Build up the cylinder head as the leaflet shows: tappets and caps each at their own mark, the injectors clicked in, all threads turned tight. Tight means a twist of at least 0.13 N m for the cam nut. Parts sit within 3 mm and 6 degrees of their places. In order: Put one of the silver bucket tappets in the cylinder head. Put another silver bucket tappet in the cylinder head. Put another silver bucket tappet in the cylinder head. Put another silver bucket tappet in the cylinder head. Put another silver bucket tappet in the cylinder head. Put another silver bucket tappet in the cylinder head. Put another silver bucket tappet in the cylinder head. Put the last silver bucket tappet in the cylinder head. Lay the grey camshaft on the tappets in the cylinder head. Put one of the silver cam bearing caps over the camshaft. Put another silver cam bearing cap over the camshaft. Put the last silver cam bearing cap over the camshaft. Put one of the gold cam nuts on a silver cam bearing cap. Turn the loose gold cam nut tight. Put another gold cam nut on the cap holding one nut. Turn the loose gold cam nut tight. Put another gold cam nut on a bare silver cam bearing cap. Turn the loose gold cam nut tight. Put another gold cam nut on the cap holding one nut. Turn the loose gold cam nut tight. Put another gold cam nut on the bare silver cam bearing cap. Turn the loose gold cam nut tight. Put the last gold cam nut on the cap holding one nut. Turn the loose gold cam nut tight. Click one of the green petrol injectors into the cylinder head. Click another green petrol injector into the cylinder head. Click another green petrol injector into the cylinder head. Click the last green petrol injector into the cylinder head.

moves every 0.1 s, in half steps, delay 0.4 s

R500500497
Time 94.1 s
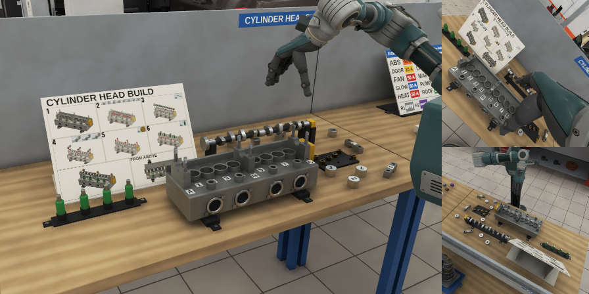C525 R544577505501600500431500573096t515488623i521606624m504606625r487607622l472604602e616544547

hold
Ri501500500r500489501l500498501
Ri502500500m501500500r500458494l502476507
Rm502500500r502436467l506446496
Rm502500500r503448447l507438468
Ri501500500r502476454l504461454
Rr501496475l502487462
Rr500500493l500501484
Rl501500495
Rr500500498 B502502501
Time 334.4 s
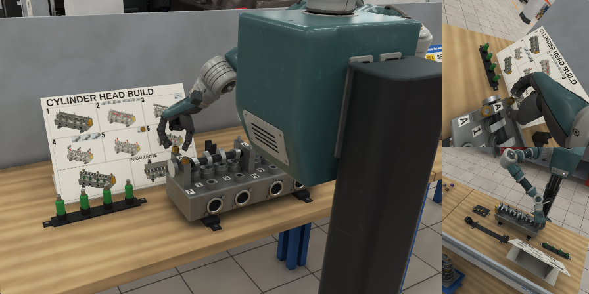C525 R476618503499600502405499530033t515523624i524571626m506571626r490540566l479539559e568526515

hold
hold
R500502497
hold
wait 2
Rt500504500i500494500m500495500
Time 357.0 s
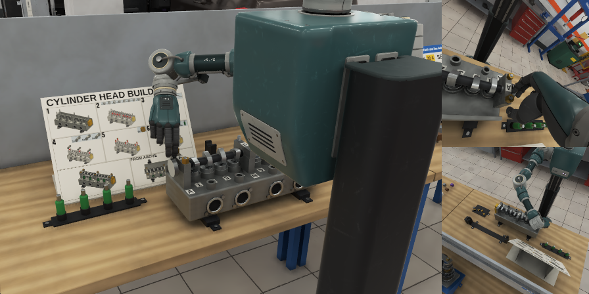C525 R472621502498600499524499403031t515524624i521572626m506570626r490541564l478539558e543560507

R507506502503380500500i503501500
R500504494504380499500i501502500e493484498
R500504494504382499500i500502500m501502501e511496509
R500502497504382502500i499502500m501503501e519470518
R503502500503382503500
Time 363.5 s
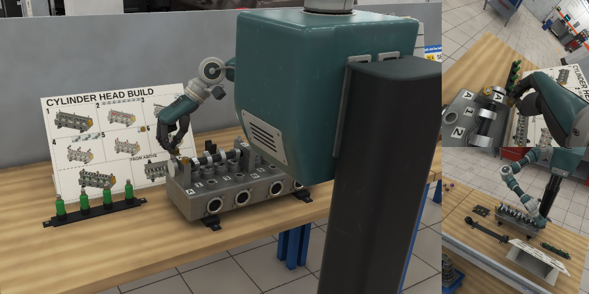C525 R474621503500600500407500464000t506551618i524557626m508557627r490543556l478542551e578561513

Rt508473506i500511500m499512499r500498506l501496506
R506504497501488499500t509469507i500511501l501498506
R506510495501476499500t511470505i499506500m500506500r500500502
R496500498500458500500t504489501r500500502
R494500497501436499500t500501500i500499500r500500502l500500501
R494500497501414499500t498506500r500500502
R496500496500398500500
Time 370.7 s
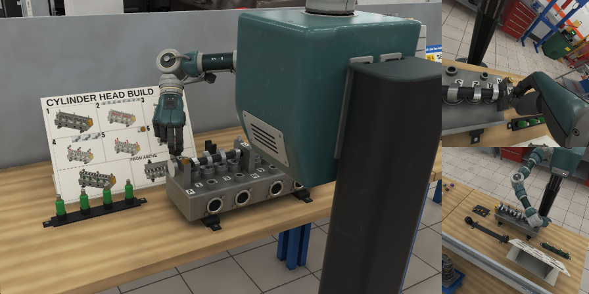C525 R476621502502600499501499400000t526550619i522557625m506557624r490541558l478541552e548559509

R500502492501402501500t501502500r500500501
R503504494501388501500i501504500
R503504497500380500500e440474465
R503504497500380500500
R503502497500380500500i500499500m500501501
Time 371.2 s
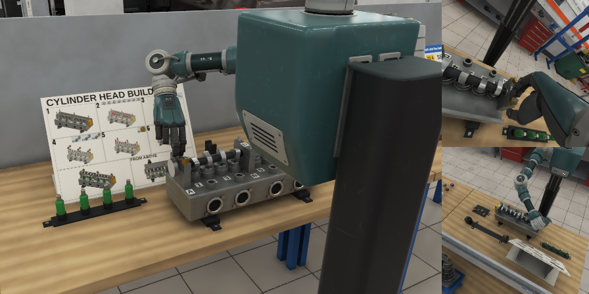C525 R476621503502600499535498406032t514521625i523568625m506570625r490540565l479539559e539558506

R504502496501380501500i499498500e499492501
R504500499501380501500m501502502
R503500497501380501500m501503502
R501498499501382501500i500499500m500501501
R502498496500382500500
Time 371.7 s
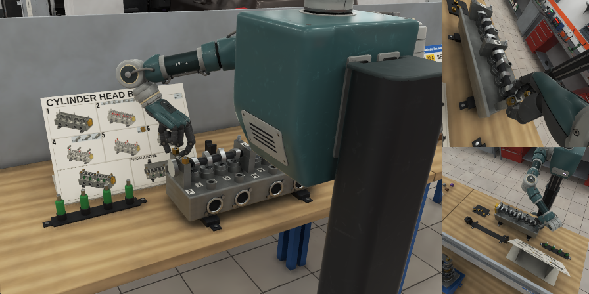C525 R476621502502600498598498479030t515524624i524572625m506568624r490540566l479539560e526551500

R503498497500382500500m500499499
R503498497500384500500
R503500497499396501500
R503500497497414500500
R503500497499448499500t498500500
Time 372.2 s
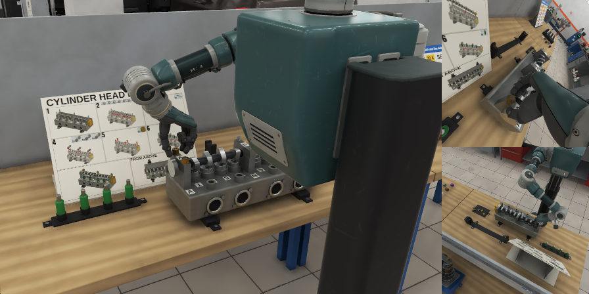C525 R476621502501600500568499574030t515524624i524569625m506570626r490540566l479539560e532544504

Rt494500500
Rt492500500
Rt491500499
Rt490500499
R504502502500504500500t493505500i500495500m500496500
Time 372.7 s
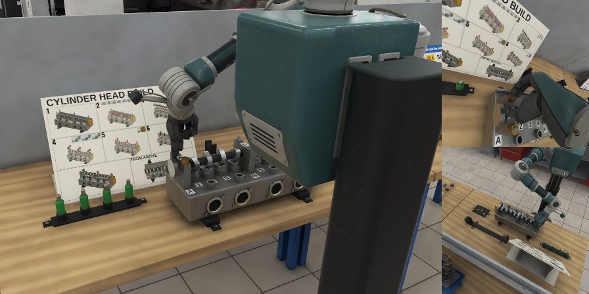C525 R476621502502600499493501600030t521524625i524569625m507569625r490540566l479539560e544535510

R503502506500506500500t495504500
R503502509i500495500m500496500
R503502506501508499500t496507499i500500499m500496500
R503502506501510499500i500501500m500496500
R503502503501514499500m500496500
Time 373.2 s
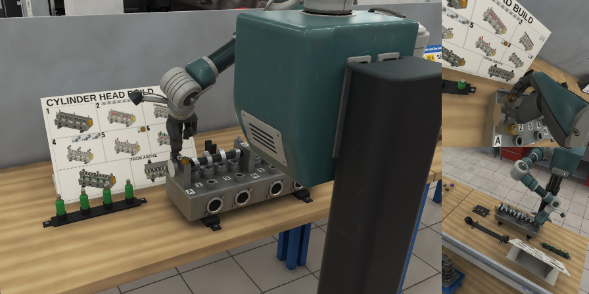C525 R476621502501600499492501600029t519524624i524568625m507568625r490540566l479539560e544534510

R503502503501526499500t496509499i500501500m500495500
R503502503500542500500m500495500
R501502501500564500500t496506499i500499500m500499500
R500502500501584499500t498514496i499494499m499497498r500500498l500500499
R499500499501596499500t500524492i499489498m499493496r500500497l500500497
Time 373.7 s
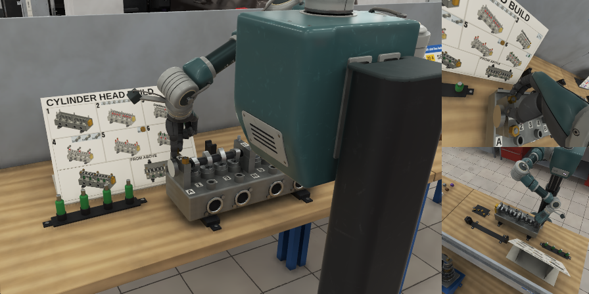C525 R476621503502600499499501600025t519524625i524566625m507562625r490540566l479539560e543535510

R500500497501598499500t502530488i498486496m499489494l501500497
R501500499500600497500r500500497e458528473
R500500500501600499500t504526489i498490496m499490495r500500497l501501498e468546475
R500498503501600499500t507525490l501500498e480560478
R501500501501600499500t510525490i498489496m500487495r500500497l500500498
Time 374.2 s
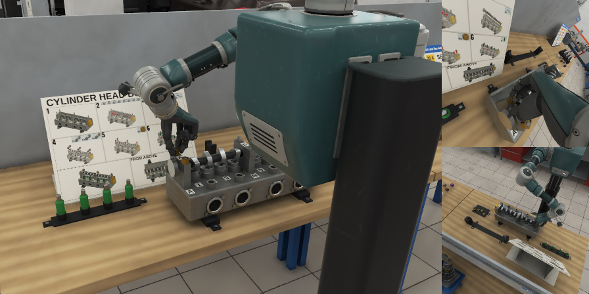C525 R476621503501600499559500581010t516533623i523560624m506556623r490540564l479539558e534542506

R503498503501594499500i498487496m501492497l500500498
R503498503501584499500t512525490r500501497l500500498
R503498509503562500500t513523490i497485494l500501498
R504500510501532501500t509524490i498486495m499492496l500501498
R504498510t509523490m499491496r499501498
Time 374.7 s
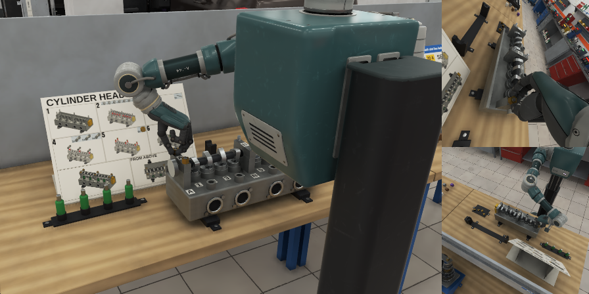C525 R475621502502600499598498518005t509536622i524560624m505553622r490540560l479539555e527553500

Rl500501499
Rt510523490r499501499l500501499
R502498511501504501500i496486495m498490495r500502499
R502498511503518500500
R502500511503536500500t510521491
